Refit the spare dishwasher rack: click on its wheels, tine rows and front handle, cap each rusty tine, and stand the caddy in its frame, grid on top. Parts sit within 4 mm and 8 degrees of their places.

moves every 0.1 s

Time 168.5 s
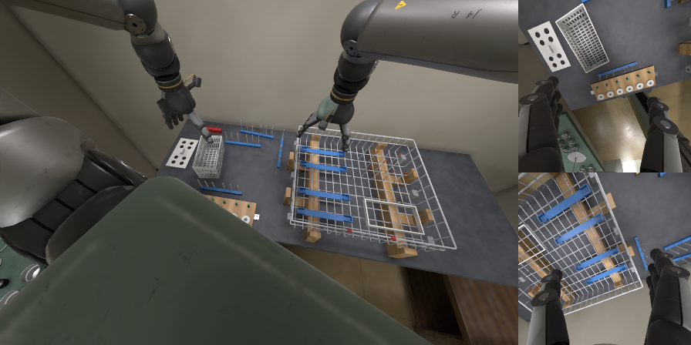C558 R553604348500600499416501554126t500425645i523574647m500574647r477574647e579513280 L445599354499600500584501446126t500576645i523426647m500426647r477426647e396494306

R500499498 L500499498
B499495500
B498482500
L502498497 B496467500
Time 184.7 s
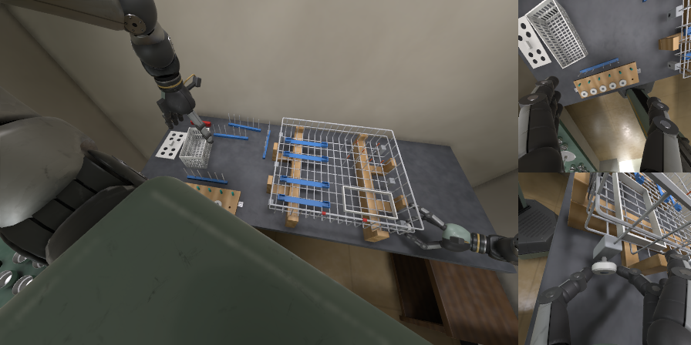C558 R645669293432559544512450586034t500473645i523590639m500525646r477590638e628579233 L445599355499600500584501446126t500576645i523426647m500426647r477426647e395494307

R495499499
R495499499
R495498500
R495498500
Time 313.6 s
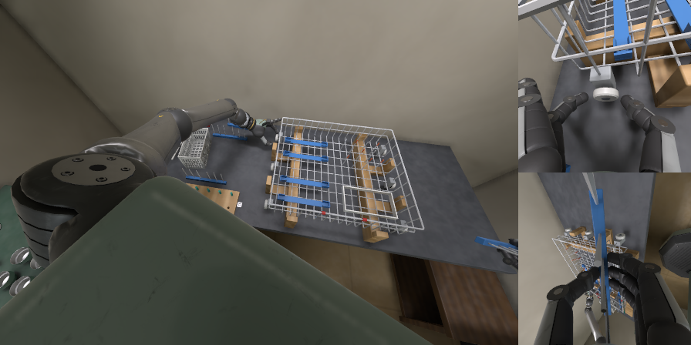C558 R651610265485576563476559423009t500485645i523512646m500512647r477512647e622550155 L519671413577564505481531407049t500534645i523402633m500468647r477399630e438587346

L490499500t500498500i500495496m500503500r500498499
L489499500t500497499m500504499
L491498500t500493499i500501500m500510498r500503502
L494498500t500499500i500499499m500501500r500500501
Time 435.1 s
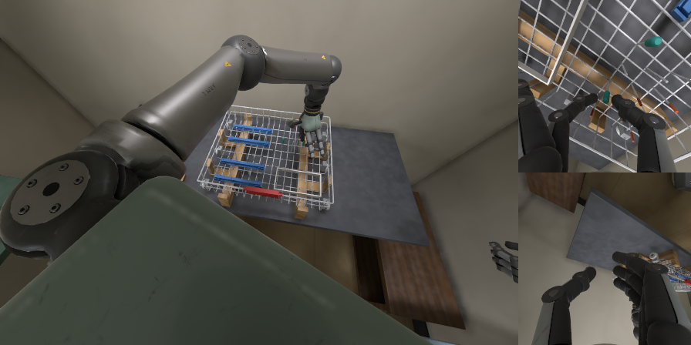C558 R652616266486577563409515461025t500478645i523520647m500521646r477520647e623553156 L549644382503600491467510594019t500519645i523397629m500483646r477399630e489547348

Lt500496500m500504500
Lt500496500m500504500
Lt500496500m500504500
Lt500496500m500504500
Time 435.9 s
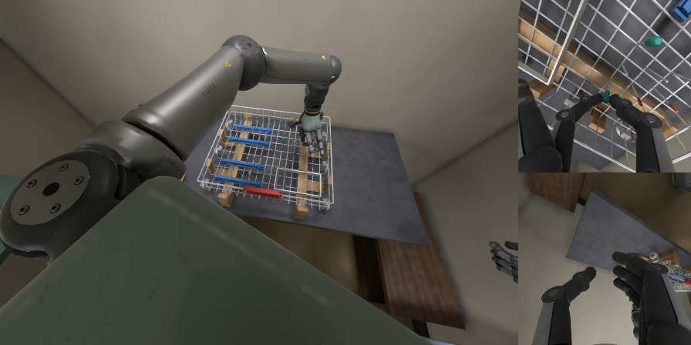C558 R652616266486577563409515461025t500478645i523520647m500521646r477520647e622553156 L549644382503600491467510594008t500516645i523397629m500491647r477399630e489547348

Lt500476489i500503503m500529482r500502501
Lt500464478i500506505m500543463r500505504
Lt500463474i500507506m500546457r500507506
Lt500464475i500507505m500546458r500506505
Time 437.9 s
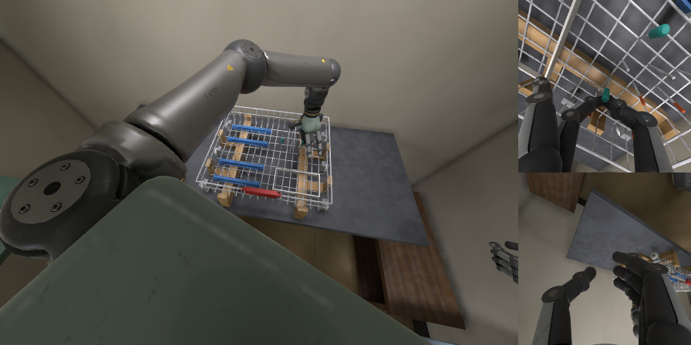C558 R652616266486577563409515461025t500478645i523520647m500521646r477520647e622553156 L550647383503600491467510594000t500506641i523415642m500499644r477413641e490548347

Lr500507504
L497500498r500506503
L498498499500500500500r500505502
Lm500545456
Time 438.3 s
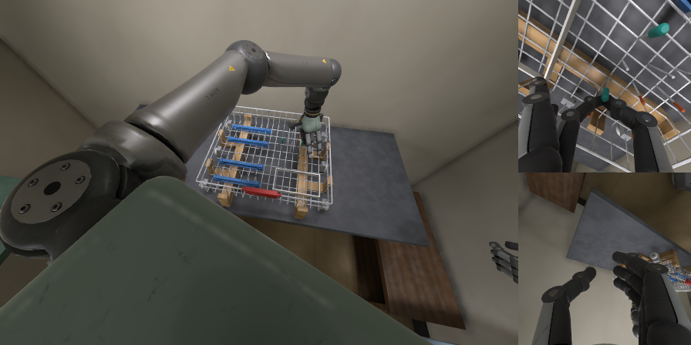C558 R652616266486577563409515461025t500478645i523520647m500521646r477520647e622553156 L550647383503600491467509594000t500505641i523412641m500498645r477421644e491549347

Lt500471479m500545456
Lt500480487i500496497m500535471r500494497
Lt500499499m500509492r500486492
Lt500514503i500490492m500487500r500479487
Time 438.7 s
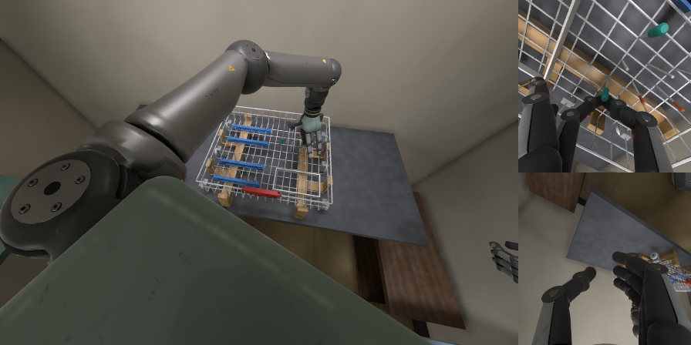C558 R652616266486577563409515461025t500478645i523520647m500521646r477520647e622553156 L550647383503600491467509594000t500505641i523411640m500497645r477418643e491549347

Lt500516504i500489492m500484501r500485491
Lt500516504m500482503r500489492
Lm500489502r500493494
Lt500504501m500496501
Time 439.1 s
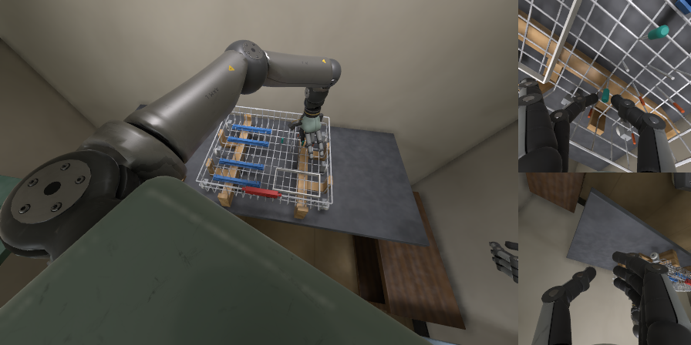C558 R652616266486576563409515461025t500478645i523520647m500521646r477520647e623553156 L550647383503600491467509594021t500520644i523403634m500482646r477401632e491549347

Li500496497r500496497
L499498499i500496496
L498496499
Li500497497
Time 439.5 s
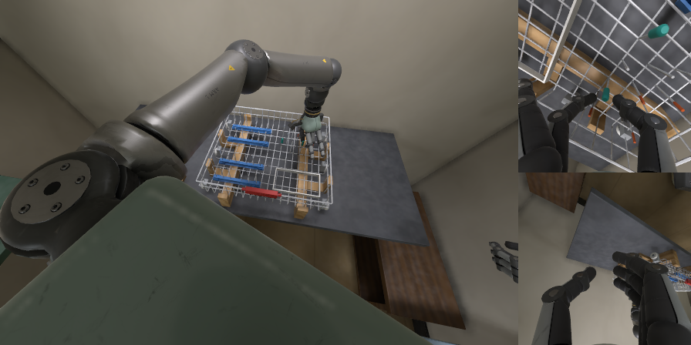C558 R652616266486577563409515461025t500478645i523520647m500521646r477520647e622553156 L550646383503600491467510594023t500521645i523400631m500481647r477397629e491548347

hold
hold
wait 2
L497498498
L495496497
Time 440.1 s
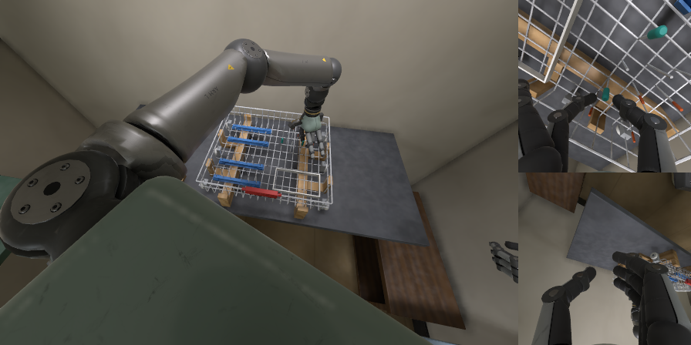C558 R652616266486577563409515461025t500478645i523520647m500521646r477520647e622553156 L550646383503600491467510594023t500521645i523398629m500481647r477397629e490548347

L494495496
L494496496
L496497498
hold
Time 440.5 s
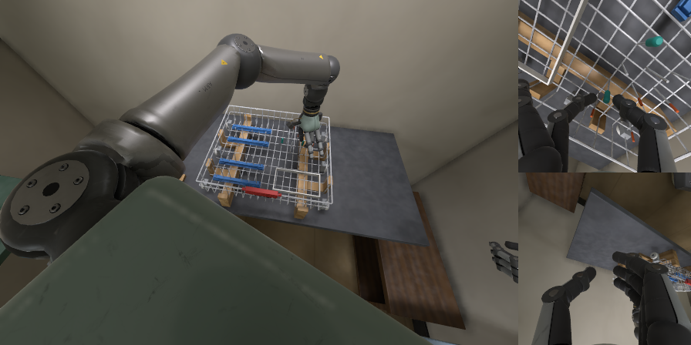C558 R652616266486577563409515461025t500478645i523520647m500521646r477520647e623553156 L548644382503600491467509594023t500521645i523398629m500481647r477397629e487546348

Lt500498500m500502500
Lt500495500m500505500
Lm500505500
Lt500495500m500505500
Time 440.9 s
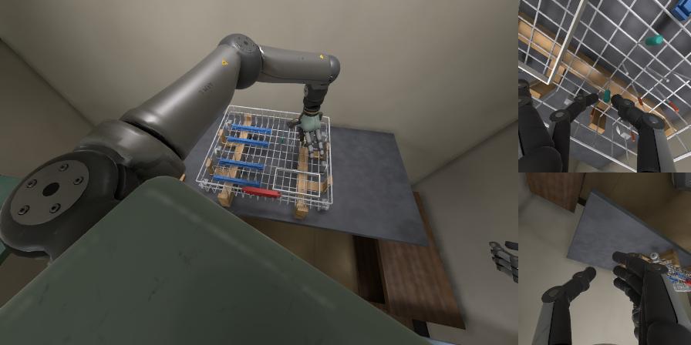C558 R652616266486577563409515461025t500478645i523520647m500521646r477520647e622553156 L548644382503600491467509594017t500518645i523398629m500484647r477397629e487547348

Lt500495500m500505500
Lt500495500m500505500
Lt500499500m500505500
Lt500501500m500506500
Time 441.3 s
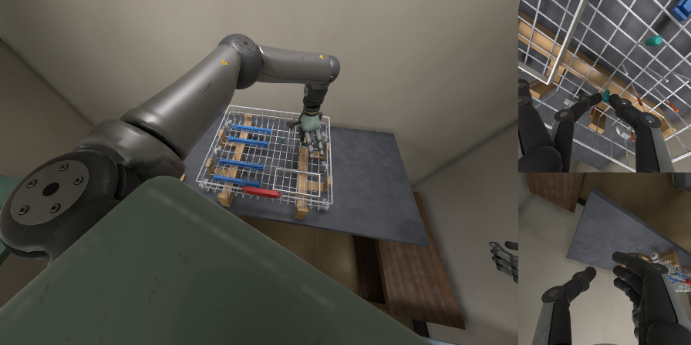C558 R652616266486577563409515461025t500478645i523520647m500521646r477520647e623553156 L548644382503600491467509594008t500515645i523398629m500489647r477397629e488547348

L498499498m500506500
Lt500498499m500502499
Lt500483493i500503502m500521488r500502502
Lt500469483i500505505m500538471r500505504
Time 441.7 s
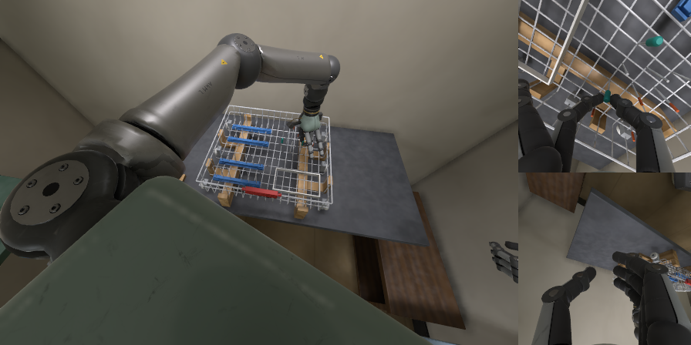C558 R652616266486576563409515461025t500478645i523520647m500521646r477520647e622553156 L548644382503600491467509594005t500515645i523398630m500493646r477397629e487546348

Lt500461473i500506505m500547455r500506505
Lt500463475i500506505m500547457r500506505
Lt500470479i500507506m500539463r500506505
Li500505504r500506505
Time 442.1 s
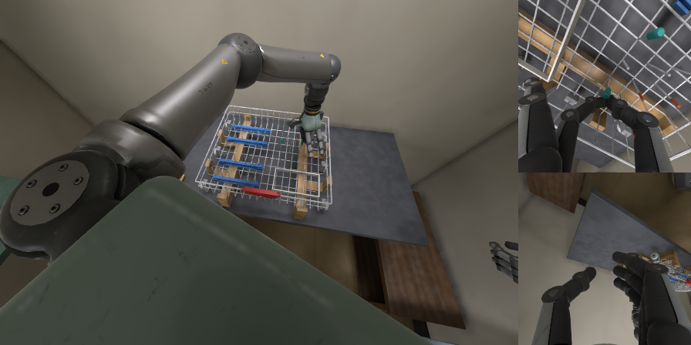C558 R652617266486577563409515461025t500478645i523520647m500521646r477520647e621553156 L549644382504600491467509594000t500508642i523408638m500501642r477404635e487546348

Lt500505503i500490491m500493505r500494494
Lt500501503i500489491m500495505
L493503497
L493505497t500496498i500496497m500506497r500495495
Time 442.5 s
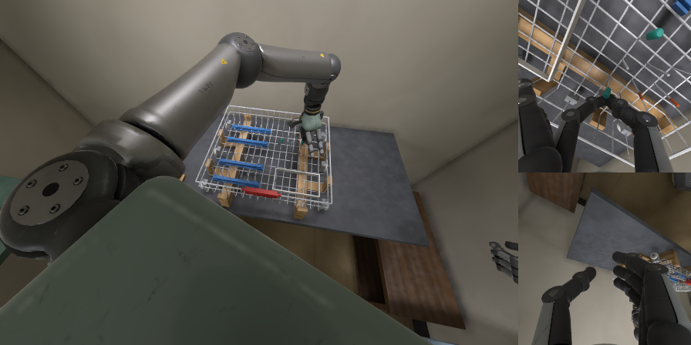C558 R652616266486576563409515461025t500478645i523520647m500521646r477520647e622553156 L549644382504600492467509594000t500509644i523399630m500500644r477403634e487546348

L493507497t500482489i500502502m500526481r500498498
L492508497t500468477i500506505m500542460r500501501
L492508497t500467476i500508506m500543458r500504503
L492509496i500507506r500505503
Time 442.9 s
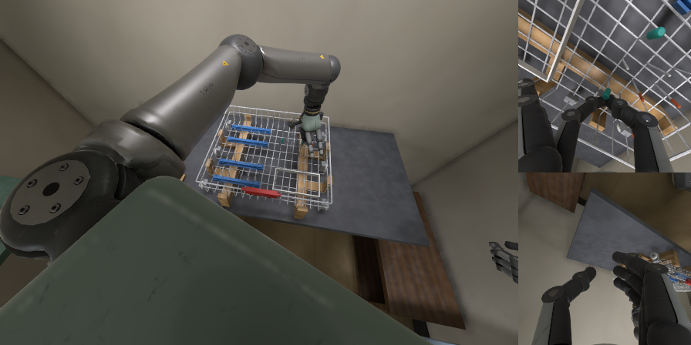C558 R652616266486576563409515461025t500478645i523520647m500521646r477520647e622553156 L549645382504600492467509594000t500508643i523403634m500501643r477405636e487547348

L492509496i500506505r500505503
L492508496i500507504r500506504
L492506496r500507504
Li500503502r500507504
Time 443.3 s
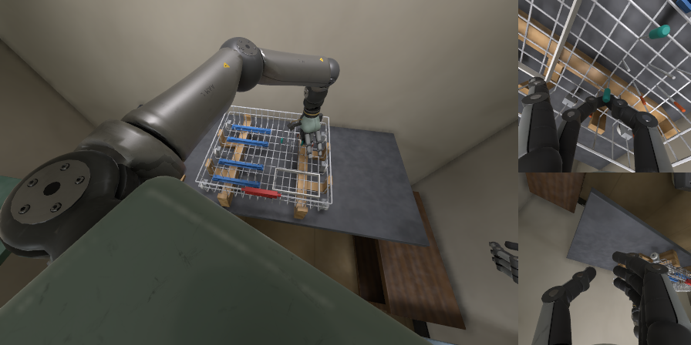C558 R652616266486577563409515461025t500478645i523520647m500521646r477520647e622553156 L549647382504600491467509594000t500508643i523413641m500501643r477412640e488548348

Lr500506503
Lr500506503
Lr500505503
Lr500505502
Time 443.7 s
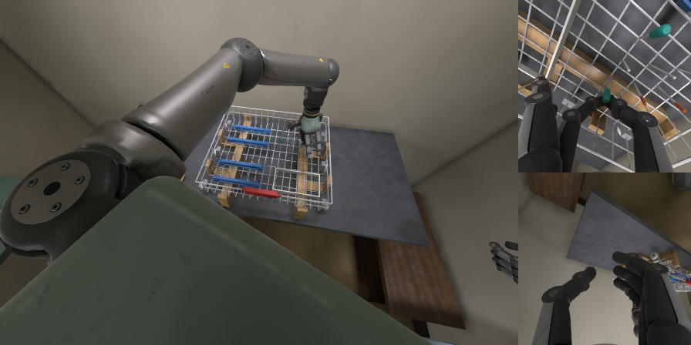C558 R652616265486577563409515461025t500478645i523520647m500521646r477520647e622553156 L549647382504600492467509594000t500508643i523414642m500500644r477420644e488548348

hold
Lm500544457
L497498498500500500500
hold
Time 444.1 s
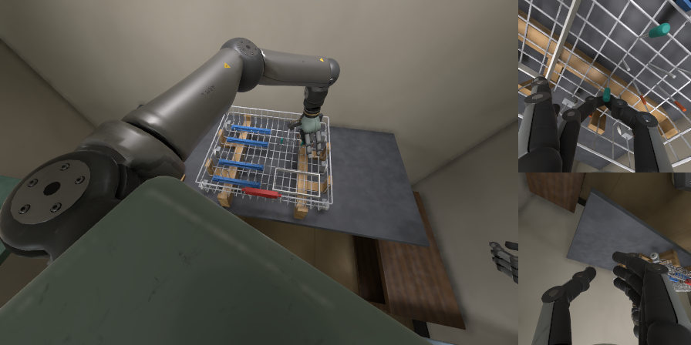C558 R652616265486577563409515461025t500478645i523520647m500521646r477520647e622553156 L549646382504600492467509594000t500507642i523413642m500500644r477422645e488548348

L497499498
Lm500545456
Lm500545455
hold
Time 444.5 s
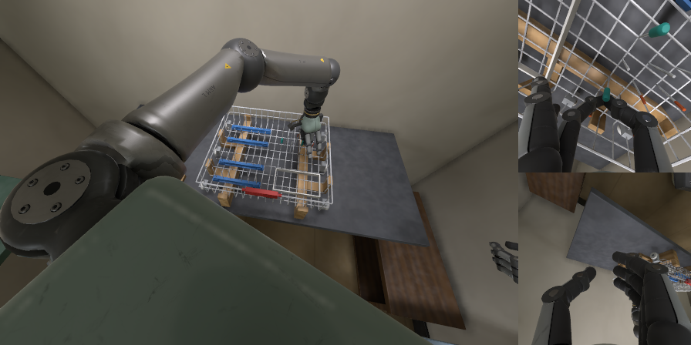C558 R652616266486577563409515461025t500478645i523520647m500521646r477520647e622553156 L550646382504600492467509594000t500506642i523413642m500499645r477422645e489548347

L498499499t500469478m500545455
Lt500470477m500544454
Lt500471477
Lm500543454
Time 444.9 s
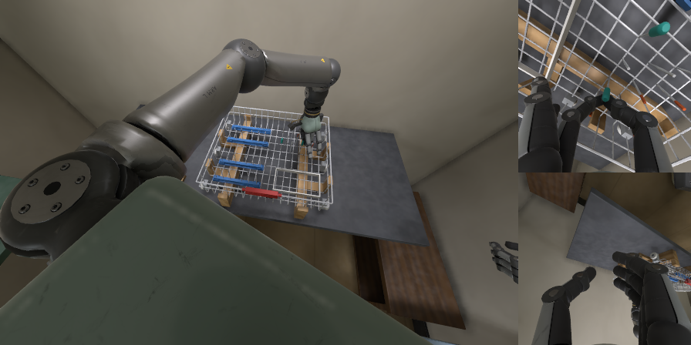C558 R652616266486576563409515461025t500478645i523520647m500521646r477520647e622553156 L550646383504600492467509594000t500506641i523413641m500498646r477422645e489548347

L498499499t500473478
Lt500474478m500543454
Lt500475479m500543455
Lt500475479m500542455
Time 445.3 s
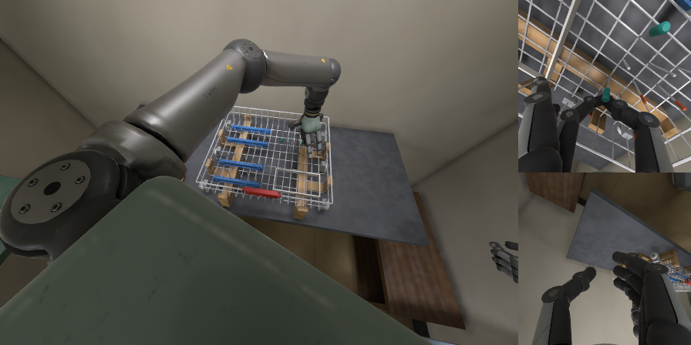C558 R652616266486577563409515461025t500478645i523520647m500521646r477520647e622553156 L550646383504600491467509594000t500506639i523413641m500497645r477422645e490548347

Lt500476480m500541457
Lt500483486i500496497m500533469r500495498
Lt500500497i500492494m500510491r500487493
Lt500516504i500486489m500484504r500481489
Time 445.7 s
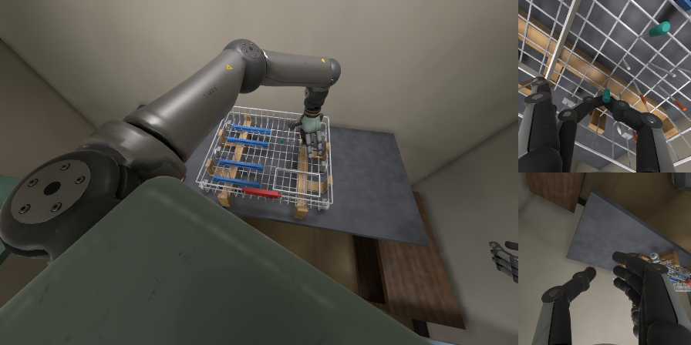C558 R652616266486577563409515461025t500478645i523520647m500521646r477520647e622553156 L550646383504600491467509594000t500509638i523412641m500497642r477415642e490548347

Lt500518505i500486489m500479506
L495496498i500489491r500487491
L493493496499500501500t500508503m500489503r500491493
L493488497t500502502i500494495m500498500
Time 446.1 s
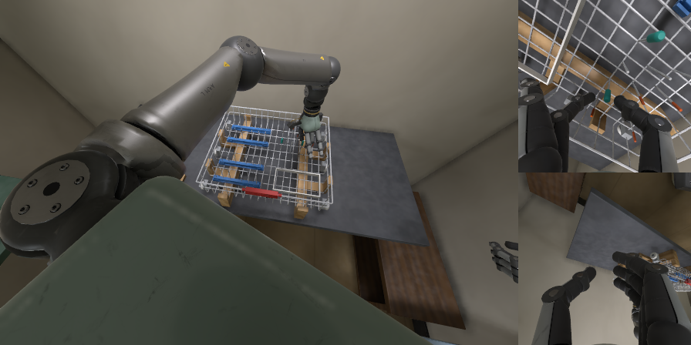C558 R652616266486577563409515461025t500478645i523520647m500521646r477520647e623553156 L549645382503600491467510594028t500524643i523404635m500478648r477399631e489547348

L496486498t500498501i500494495m500502499
L498488499t500497501i500494495m500503499r500499499
L498492498t500497501m500503499
L498495499t500497501
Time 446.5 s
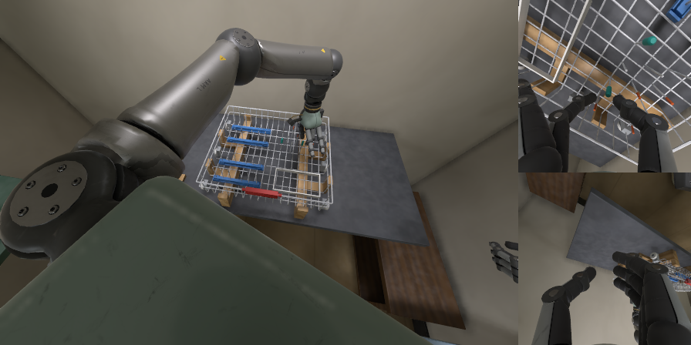C558 R652616266486576563409515461025t500478645i523520647m500521646r477520647e622553156 L548640382503600491467510594023t500521644i523398630m500481647r477398630e487544348

Lm500502500r500499499
Lm500502500
Lt500502500
Lt500498500m500505499
Lt500497500m500506499
hold
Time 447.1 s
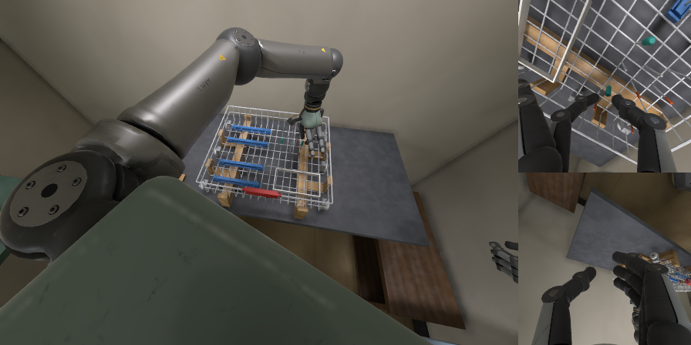C558 R652616266486577563409515461025t500478645i523520647m500521646r477520647e622553156 L548640382503600491467510594017t500519644i523397629m500485647r477399630e487544348

Lt500496501m500505500
Lt500496500m500505500
Lt500496500m500505500
Lt500495500m500505500
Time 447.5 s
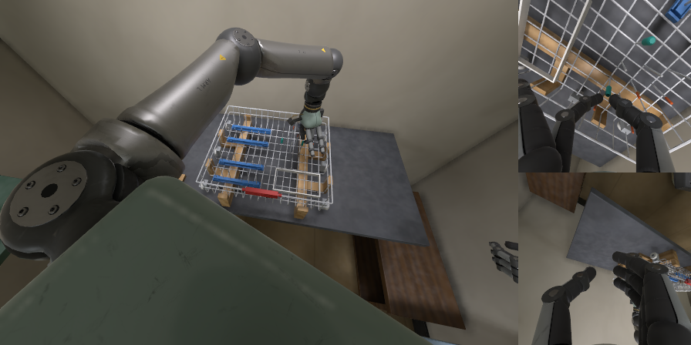C558 R652616266486577563409515461025t500478645i523520647m500521646r477520647e622553156 L548640382503600491467510594007t500515645i523397629m500491647r477399630e487544348

Lm500505500
Lt500496500
Lt500495500
Lt500495500
